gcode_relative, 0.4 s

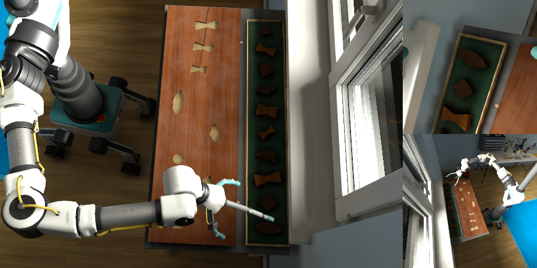R 752 -398 142, 63 -1 -78, -77 9 -63, 175, tips 0 -96 200, 83 48 200, -83 48 200. Base. Camera 660 -573 1377, -6 30 -95, 98 22 0

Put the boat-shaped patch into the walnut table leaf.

G91 G1 X-0.1 Y-5.6 Z-0.3 A-0.9 B-0.2 C-0.1 S174.9
